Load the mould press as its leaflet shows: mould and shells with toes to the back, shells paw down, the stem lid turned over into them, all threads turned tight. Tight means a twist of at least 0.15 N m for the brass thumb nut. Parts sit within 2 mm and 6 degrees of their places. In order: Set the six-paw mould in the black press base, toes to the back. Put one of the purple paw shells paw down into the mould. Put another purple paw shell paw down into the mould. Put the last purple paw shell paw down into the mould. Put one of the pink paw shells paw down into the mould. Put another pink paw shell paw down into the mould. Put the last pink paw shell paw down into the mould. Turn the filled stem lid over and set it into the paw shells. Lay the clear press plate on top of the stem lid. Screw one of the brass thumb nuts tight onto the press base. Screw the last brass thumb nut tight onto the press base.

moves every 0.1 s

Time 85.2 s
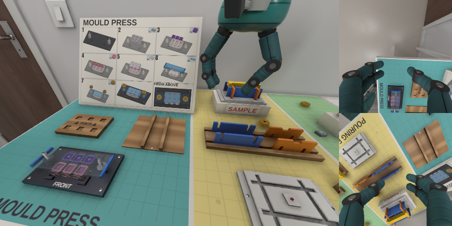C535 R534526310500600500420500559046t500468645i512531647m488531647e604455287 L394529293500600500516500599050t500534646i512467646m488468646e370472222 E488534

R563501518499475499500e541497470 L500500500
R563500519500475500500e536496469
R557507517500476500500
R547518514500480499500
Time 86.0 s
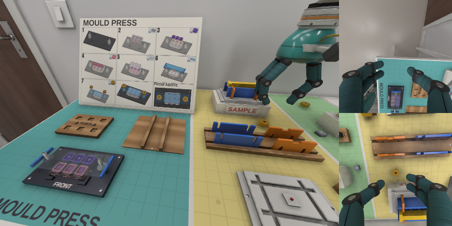C535 R570541320501600499401501515046t500468645i512531647m488531646e622460273 L394529293500600500516500599050t500534646i512467646m488468646e370472222 E488534

R500519500
R500509500
hold
hold
hold
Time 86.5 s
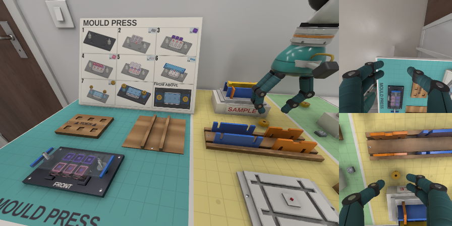C535 R570547321500600500401500515046t500468645i512531646m488531646e622462273 L394529293500600500516500599050t500534646i512467646m488468646e370472222 E488534

L500491500
R500501500t500504500i500496500m500496500 L500483500
R500509500i500495500m500495500
R500518500t500504500i500495500m500495500 L500500500
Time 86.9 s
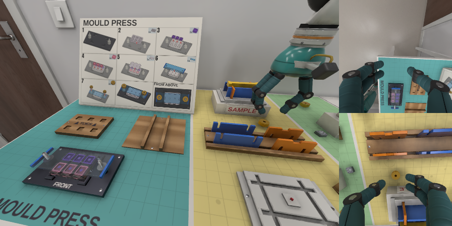C535 R570548321500600500401500515040t500471645i512528646m488528647e622463274 L394524293500600500516500599050t500534646i512467646m488468646e370470222 E488534

R500520500t500501500i500499500m500499500e497506505 L500511500
R500517501t500504500i500498500m500498500 L500514500
R500515501t500503500i500498500m500497500 L500510500
R500512500i500497500
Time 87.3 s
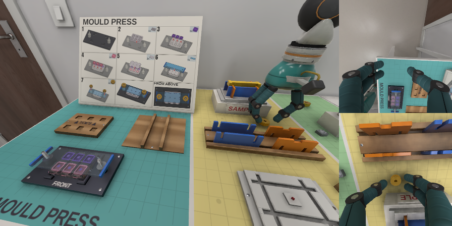C535 R571555321501600500401501515034t500474645i512525646m488525646e620465276 L394528293500600500516500599050t500534646i512467646m488468646e370471222 E488534

R500508499t500502500i500497500m500497500
Rt500504500i500494500m500495500
hold
Rt500504500i500495500m500495500
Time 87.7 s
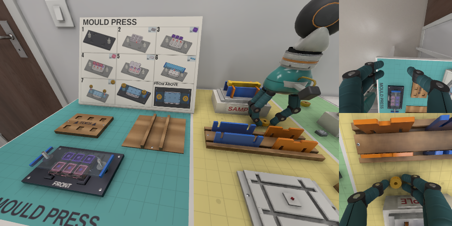C535 R570557321500600500401500515025t500478645i512520646m488521646e620466276 L394528293500600500516500599050t500534646i512467646m488468646e370472222 E488534

Rt500504500i500495500m500495500
Rt500504500m500495500
Rt500501500i500499500m500499500
Rt500505498i500497498m500496498
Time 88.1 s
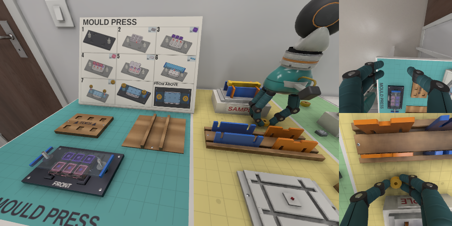C535 R570557321500600500401500515020t500480645i512516646m488518647e620466276 L394528293500600500516500599050t500534646i512467646m488468646e370472222 E488534

Rt500510496i500494497m500492497
R500499500t500512495i500492497m500490496
R500494500t500509497i500495499m500492498
R500487500t500507498i500496499m500493498
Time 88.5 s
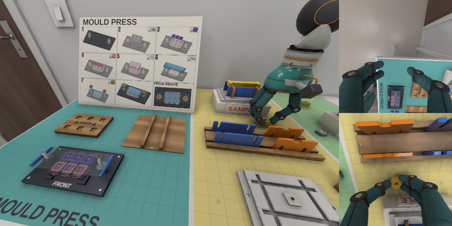C535 R571556320501600500401501515017t500482644i512515646m488517646e620466276 L394528293500600500516500599050t500534646i512467646m488468646e370472222 E488534

R500474500
R500461500
R498450500
R494446499500498500500
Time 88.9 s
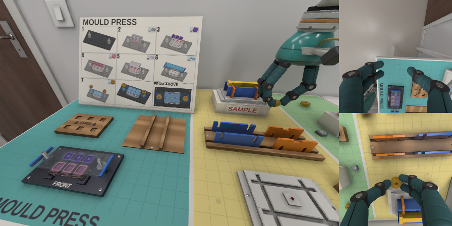C535 R570538321500600500401500515017t500482645i512515646m488518647e622459273 L394528293500600500516500599050t500534646i512467646m488468646e370472222 E488534

R480453495499488500500i500495498m500492497e494481502
R464465491499477500500t500509497i500494498m500491497
R449481488500467499500t500508497i500495498m500492497
R440495486500462499500t500507498i500496499
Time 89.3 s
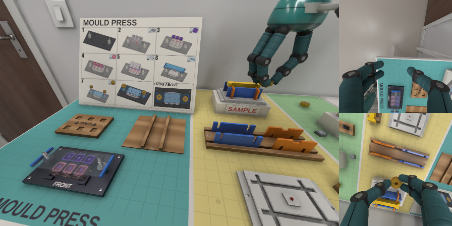C535 R553526316501600500403501476017t500482645i512515646m488517646e617454277 L394529293500600500516500599050t500534646i512467646m488468646e370472222 E488534

R437500485500460500500
R437500485499460500500m500493498e458504530
R436500484499460500500e453503528
R436500484500460501500e449505525
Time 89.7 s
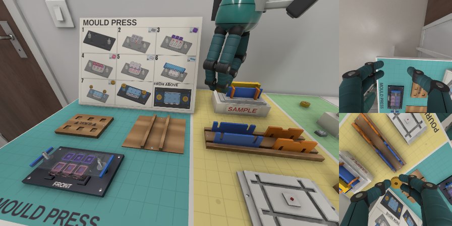C535 R525526310501600499433500425017t500482645i512515646m488517646e599457290 L394528293500600500516500599050t500534646i512467646m488468646e370472222 E488534

R436500484500460501500e447506522
R436501484500460500500e443506519
R437500485500461500500e441506514
R437499485500461501500e441505508
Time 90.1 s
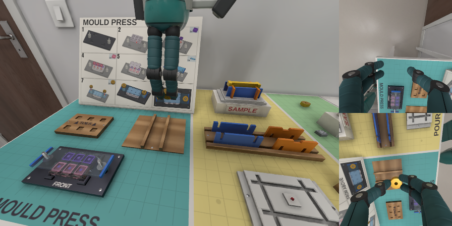C535 R498526303501600499487499401017t500482645i512515646m488517646e574459298 L394528293500600500516500599050t500534646i512467646m488468646e370472222 E488534

R437500484500460501500e439504503
R436501484500460501500t500508497m500492497
R436500484500460501500t500509496i500495498m500491497
R437500484500460501500t500511496i500494498m500490497
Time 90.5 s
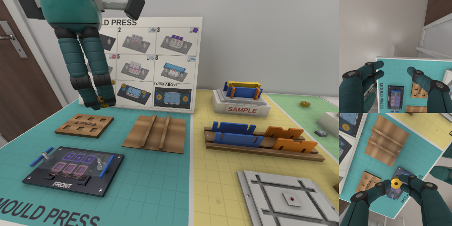C535 R470526297501600499546499411017t500482645i512515646m488517646e547462298 L394529293500600500516500599050t500534646i512467646m488468646e370472222 E488534

R437500485501460501500t500511496i500493498
R438502485501460501500m500489496
R446510487500464501500e447506474
R458520490500470501500
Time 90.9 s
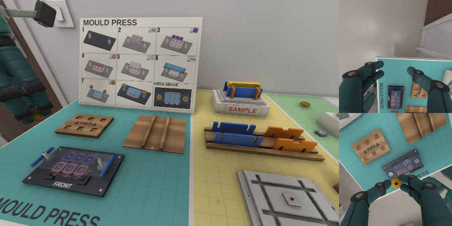C535 R445529291501600499586498449016t500483645i512515646m488517646e521464288 L394529293500600500516500599050t500534646i512467646m488468646e370472222 E488534

R474530495501483501500
R488538498501494501500
R496535500
R500525501 L500500500
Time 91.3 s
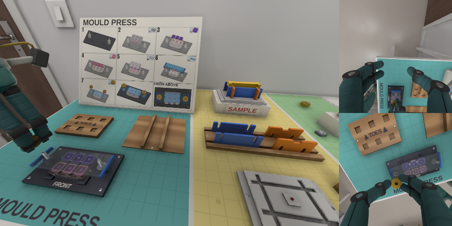C535 R440543289501600499591499458016t500483645i512515646m488517646e513473282 L394529293500600500516500599050t500534646i512467646m488468646e370472222 E488534

R501513500t500508497i500495498m500491497
Rt500506498i500496499m500492498
R500500501
hold
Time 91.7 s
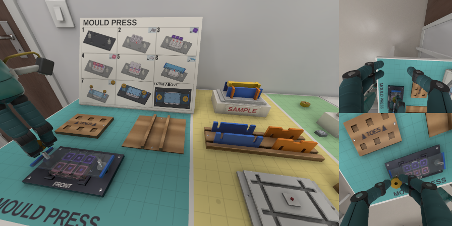C535 R440545290500600500591500458017t500482645i512515646m488517647e513475282 L394529293500600500516500599050t500534646i512467646m488468646e370472222 E488534

Rm500492497
R500501500500498500500
R501504500500489500500
R501507501500482500500
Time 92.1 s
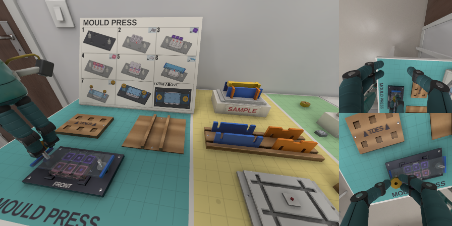C535 R440546290500600500595500468017t500482645i512515646m488517646e513475282 L394529293500600500516500599050t500534646i512467646m488468646e370472222 E488534

R501509501500486500500
R501508501500499500500
R501505500500524500500e499500499
R501502500500547500500e499498500
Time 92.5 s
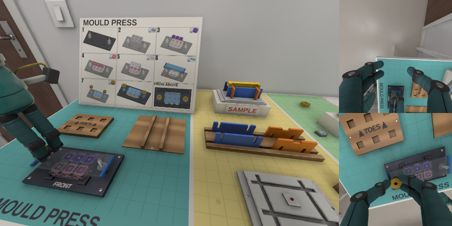C535 R440549290500600500588500453017t500482645i512514646m488517646e513477282 L394529293500600500516500599050t500534646i512467646m488468646e370472222 E488534

R501500500500558499500t500509497
R501500500500560500500t500510496i500496498m500491497
R501500500500560500500t500511496i500495498e501499502
R501500500500560500500m500490496
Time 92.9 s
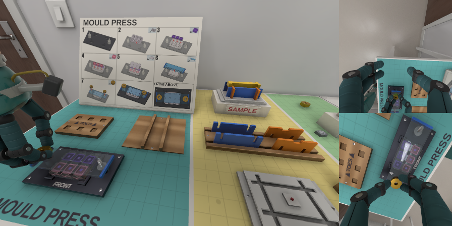C535 R441549290500600500519500402016t500482645i512514646m488517646e514477282 L394529293500600500516500599050t500534646i512467646m488468646e370472222 E488534

R501500500500560499500t500511496i500494498
R501500499500560500500
R500500499500560500500e500498501
R500500499500560500500
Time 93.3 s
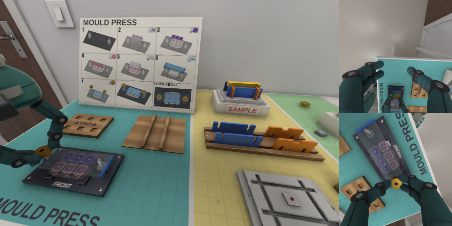C535 R441549289500600500435500424016t500482645i512514646m488517646e514477282 L394529293500600500516500599050t500534646i512467646m488468646e370472222 E488534

R500500499500560499500
R500500500500560500500
R500500500500560500500e500498499
R500500500500560500500
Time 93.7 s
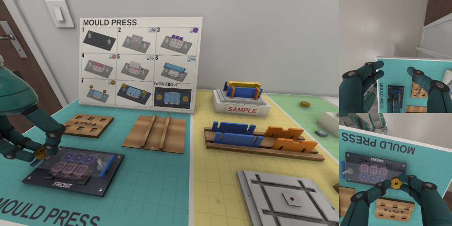C535 R441550289501600500400501502016t500483645i512514646m488517646e514477282 L394528293500600500516500599050t500534646i512467646m488468646e370472222 E488534

R499500500500560500500
R499500500500560500500
R499500501500560500500e499499500
R499500501500560500500
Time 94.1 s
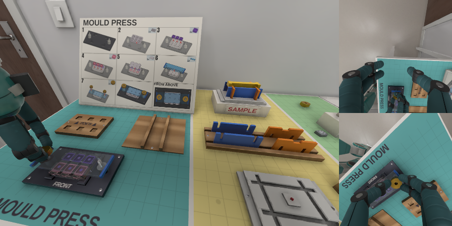C535 R440550289500600500439500579016t500482645i512514646m488517646e513477282 L394529293500600500516500599050t500534646i512467646m488468646e370472222 E488534

R500500501500560500500
R500500501500560500500e499499499
R500500501500560500500
R500500501500560499500
